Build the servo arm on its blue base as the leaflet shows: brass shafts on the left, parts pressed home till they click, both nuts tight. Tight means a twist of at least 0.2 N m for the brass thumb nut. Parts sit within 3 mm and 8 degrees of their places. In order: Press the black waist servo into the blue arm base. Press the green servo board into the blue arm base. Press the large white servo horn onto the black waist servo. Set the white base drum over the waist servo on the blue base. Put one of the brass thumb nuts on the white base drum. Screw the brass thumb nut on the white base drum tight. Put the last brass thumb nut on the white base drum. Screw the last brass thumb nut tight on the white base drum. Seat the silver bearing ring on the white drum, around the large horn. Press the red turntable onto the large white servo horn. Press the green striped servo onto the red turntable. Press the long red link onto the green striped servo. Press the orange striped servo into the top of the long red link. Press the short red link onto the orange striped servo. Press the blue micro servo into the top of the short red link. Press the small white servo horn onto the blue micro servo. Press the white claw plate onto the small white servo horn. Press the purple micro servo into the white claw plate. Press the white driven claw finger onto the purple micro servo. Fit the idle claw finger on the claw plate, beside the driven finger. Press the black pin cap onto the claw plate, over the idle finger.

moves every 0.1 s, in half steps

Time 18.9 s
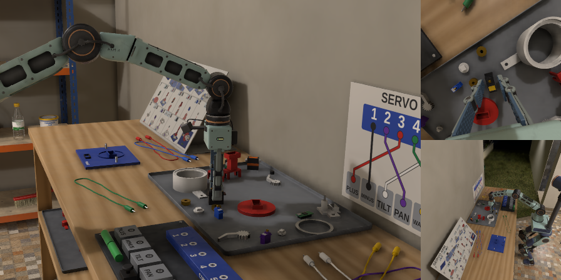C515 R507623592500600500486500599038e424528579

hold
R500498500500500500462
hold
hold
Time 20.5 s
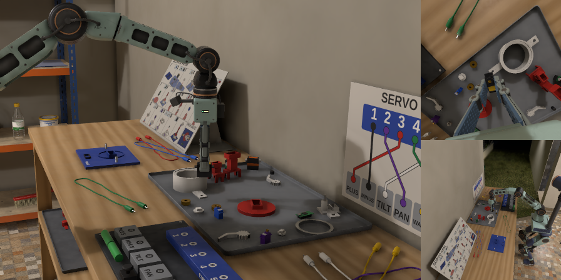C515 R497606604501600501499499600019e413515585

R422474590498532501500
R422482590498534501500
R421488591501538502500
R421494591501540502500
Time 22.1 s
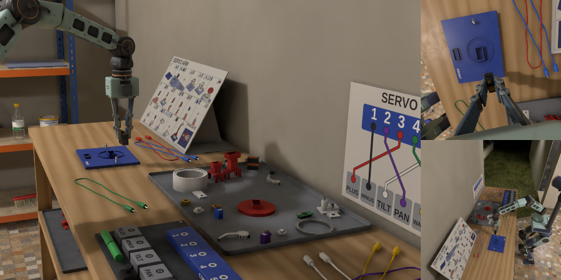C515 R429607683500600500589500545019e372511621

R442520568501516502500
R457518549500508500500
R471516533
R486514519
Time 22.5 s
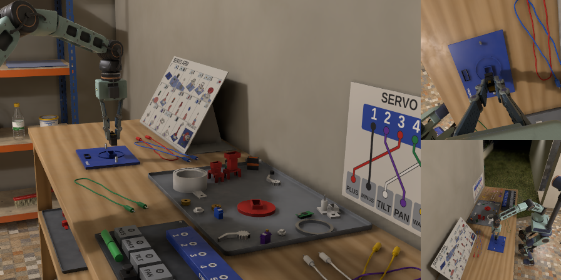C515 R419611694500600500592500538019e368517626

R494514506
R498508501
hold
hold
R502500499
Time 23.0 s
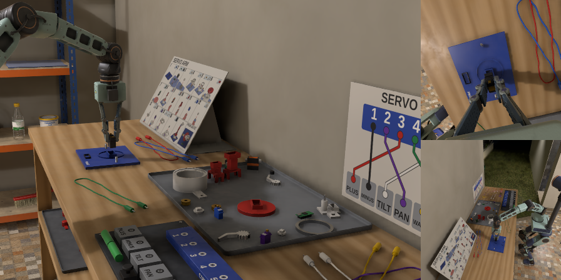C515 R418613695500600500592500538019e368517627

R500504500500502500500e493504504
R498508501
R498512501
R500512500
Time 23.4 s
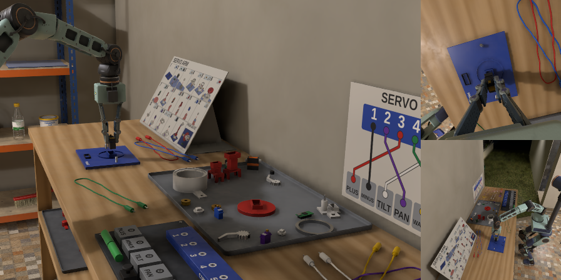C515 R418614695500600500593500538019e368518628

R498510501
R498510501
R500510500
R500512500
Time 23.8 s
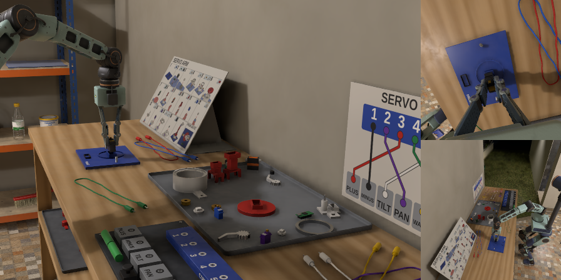C515 R417617695500600500593500538019e368519629

R500510500
R499510498
R500510500
R500510500
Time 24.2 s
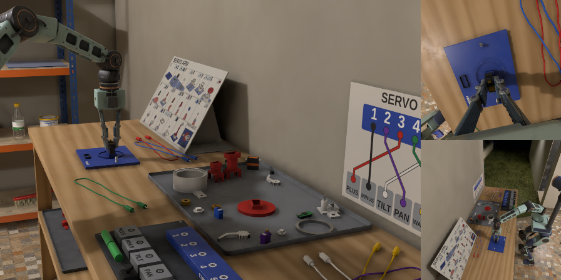C515 R417619695500600500593500538019e368520629

R500510500
R500508500
R500506500
hold
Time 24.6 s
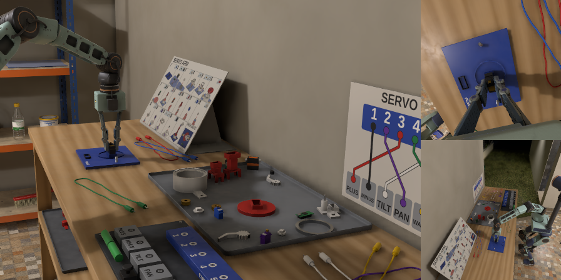C515 R417621695500600500593500538019e368521629

hold
R500508500
R502516499
R502520499
R500526500
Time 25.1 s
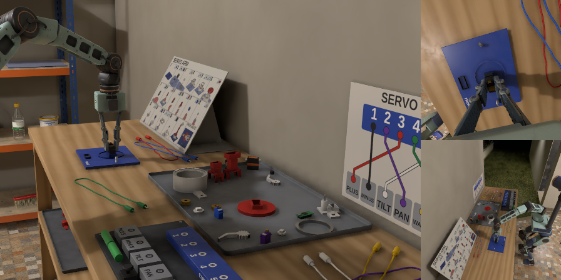C515 R417621695500600501593500538019e368521630

hold
hold
R500516500
R500508500
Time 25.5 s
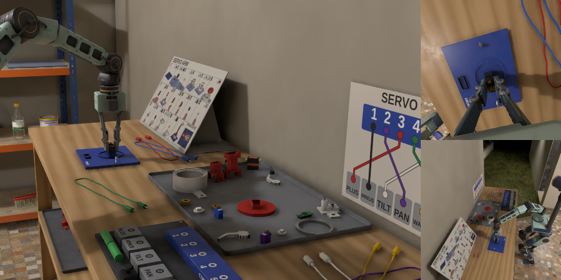C515 R417621695500600501593500538019e368521629

R500500500
R500496500
R500494500
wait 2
R500498500500500500500
hold
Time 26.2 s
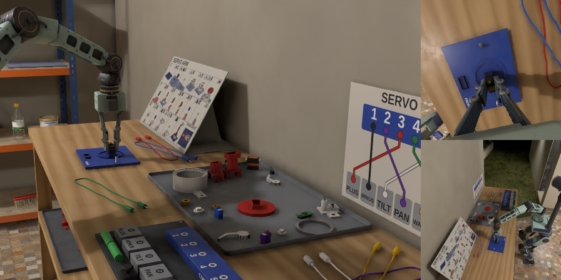C515 R417621695500600501593500538019e368520629

hold
hold
R500500500
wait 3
R500500500500500500510
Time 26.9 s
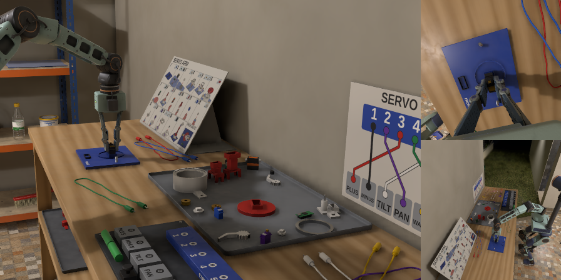C515 R417621695500600501593500538019e368520629

hold
hold
hold
R500494500
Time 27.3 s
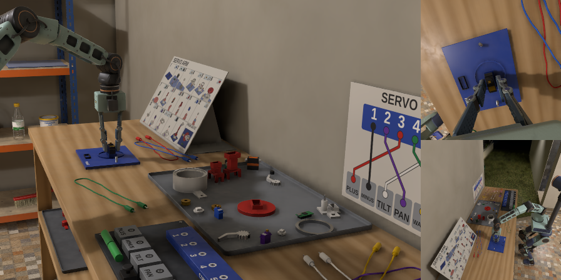C515 R417621695500600501593500538029e368520629

R500474500499500498500
R504450495
R518436484
R539438468501502502500
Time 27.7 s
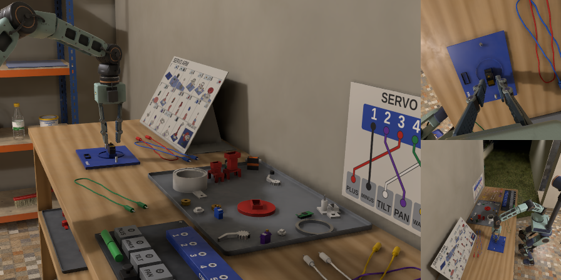C515 R419612694501600501593499538029e368516627

R563454446505510504500
R580468428508516505500
R587478421512520504500
R591484420514522503500
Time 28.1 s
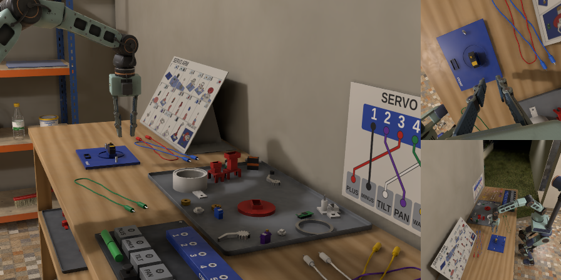C515 R435604680498600507596500528029e375509618

R591490420514524503500
R592494422514524503503
R590496421515526502503
R590496421517528501500
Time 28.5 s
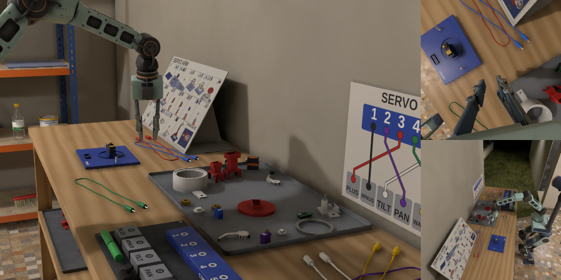C515 R455602662498598518600500510032e385505608

R591498420519530500500
R591500420519530500500
R593502419519532497500
R593504419519532497503
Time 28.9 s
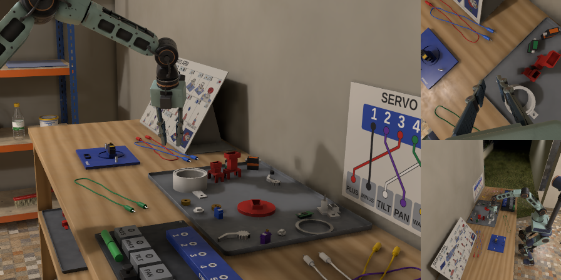C515 R475602645504595532599500486032e394504598

R591504423518530495500
R594504421519532493500e540510462
R593504419521534492500e538512464
R593506419518532491500e541516460
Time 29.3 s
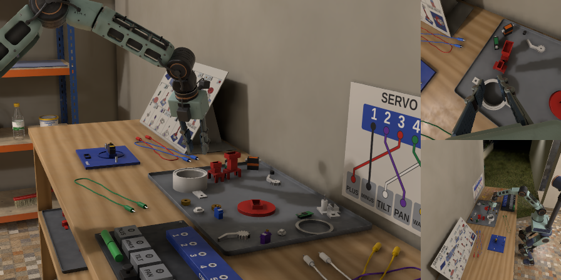C515 R495603628517589543593500464035e404506589

R593508419518532491500e541518457
R593510419517532489500
R593510419516532488500
R594510421516530488500
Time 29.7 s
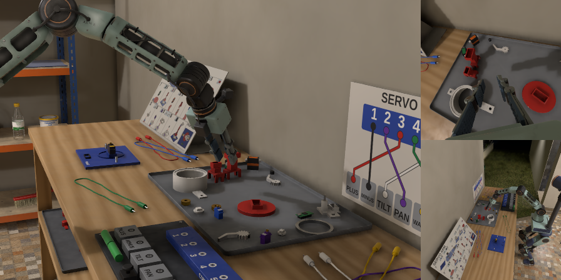C515 R516605610533581548582500443035e413511580

R594512421516530488500
R595514418513528487500
R591514420510526486500
R591516420510524486500
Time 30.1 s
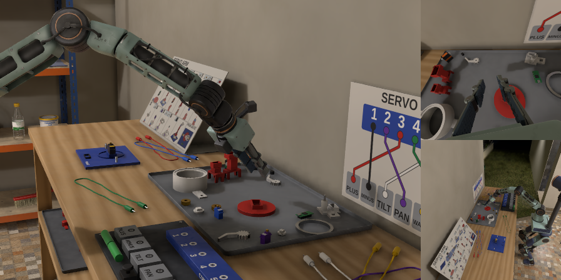C515 R536607592550573548569500428035e422520570

R592520422509524487500
R589522424507522488500
R580524432506516491500
R568526442505512492500
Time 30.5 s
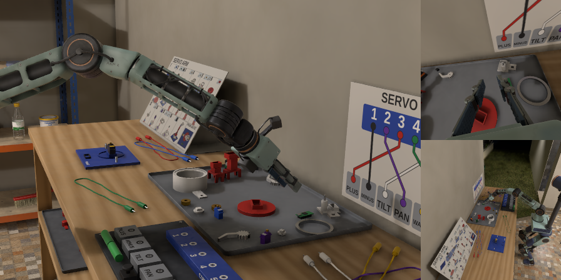C515 R555612576561566543557501418035e431535561

R549528462
R531524478
R517520489
R506516498
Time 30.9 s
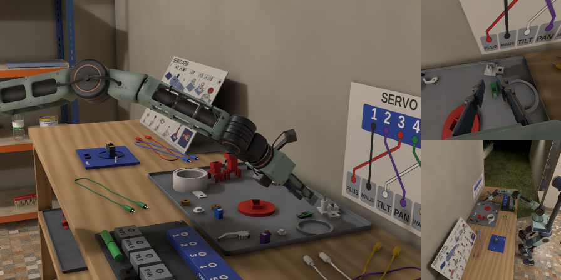C515 R562617569563565542555500417035e435547556

R499510503
hold
hold
hold
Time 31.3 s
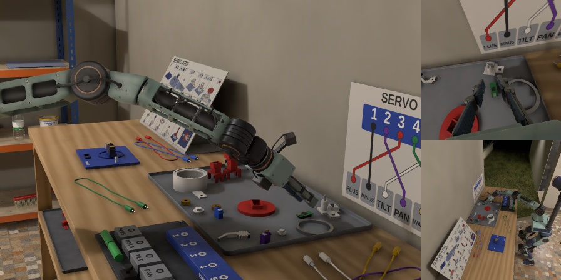C515 R562618570564564542555500417035e435548556

hold
R500502500500500500493
R500512500
R500526500
R500532500
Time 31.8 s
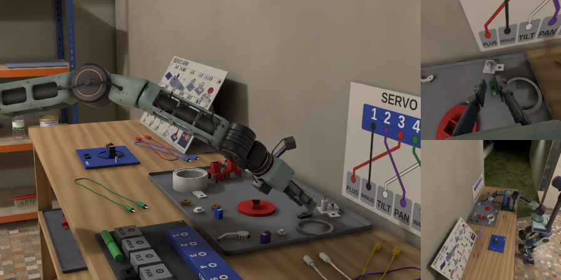C515 R562622570564565542555500417028e436549556

R500530500
R500524500
R500516500
R500506500
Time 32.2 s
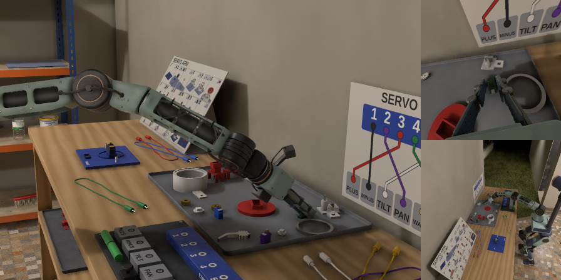C515 R562626570564564542555500417028e436552555

hold
R500502500500500500472
hold
hold
hold
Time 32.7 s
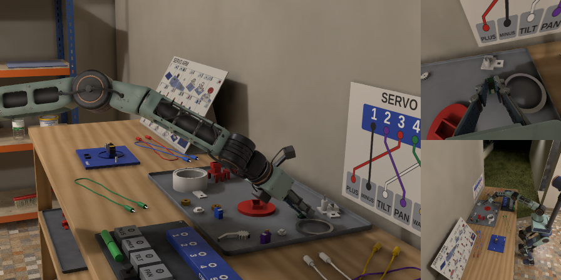C515 R562626570564564542555500417019e436552555

hold
hold
hold
hold
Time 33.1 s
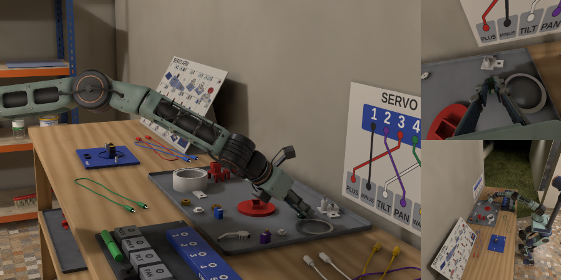C515 R562626570564564542555500417019e436552555

R496476498e496482509
R487454494
R459446484
R428458473
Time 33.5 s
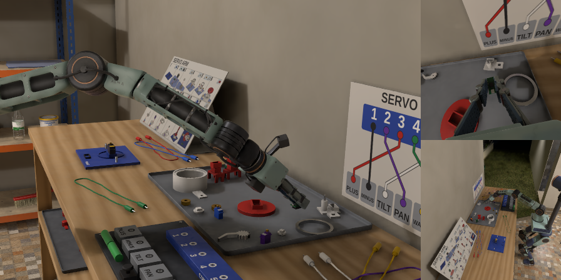C515 R557618567565564542555499416019e434542557

R402472463
R385486457
R378500454e450414477
R380510458e455432479
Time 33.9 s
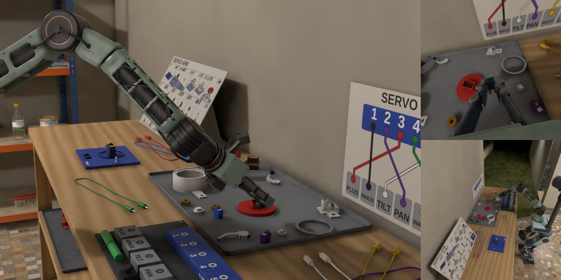C515 R532616558565564542554499416019e423519553

R389520460e462450477
R405526463e473468477
R429532474e486486483
R456532483501500502500
